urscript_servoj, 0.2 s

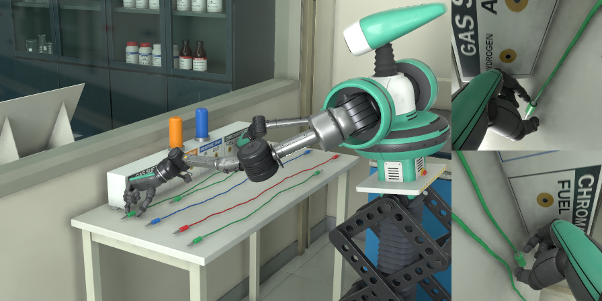R joints 65 24 -65 60 7 -73 30, 683 -285 797, -2 -64 -77, 100 -2 -1, 15, tips 15 25 125, 15 68 125, 7 43 75, -10 40 66, -21 39 60. L joints 64 36 -62 55 13 -57 21, 691 426 795, 0 64 -77, -100 0 0, 16, tips 15 -25 124, 16 -68 125, 6 -43 74, -10 -40 66, -21 -39 59. Torso joints 231. Base. Camera -616 1866 1574, 53 -80 -29, -83 -55 0
servoj([1.1405, 0.4137, -1.1361, 1.0402, 0.1243, -1.2688, 0.5252]) # right
rq_move(214) # right
set_thumb([0.015, 0.025, 0.125]) # right
set_index([0.015, 0.068, 0.125]) # right
set_middle([0.007, 0.043, 0.075]) # right
set_ring([-0.010, 0.040, 0.066]) # right
set_little([-0.021, 0.039, 0.060]) # right
servoj([1.1254, 0.6257, -1.0779, 0.9678, 0.2336, -0.9929, 0.3674]) # left
rq_move(213) # left
set_thumb([0.015, -0.025, 0.124]) # left
set_index([0.016, -0.068, 0.125]) # left
set_middle([0.006, -0.043, 0.074]) # left
set_ring([-0.010, -0.040, 0.066]) # left
set_little([-0.021, -0.039, 0.059]) # left
set_torso([0.231])
set_base([0.000, 0.000, 0.0000])

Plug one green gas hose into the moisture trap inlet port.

servoj([1.1338, 0.4080, -1.1390, 1.0287, 0.1179, -1.2579, 0.5334]) # right
rq_move(215) # right
set_index([0.015, 0.069, 0.125]) # right
set_middle([0.006, 0.043, 0.075]) # right
servoj([1.1313, 0.5994, -1.0793, 0.9196, 0.2264, -0.9772, 0.3703]) # left
rq_move(214) # left
set_index([0.015, -0.068, 0.125]) # left
set_ring([-0.010, -0.040, 0.065]) # left
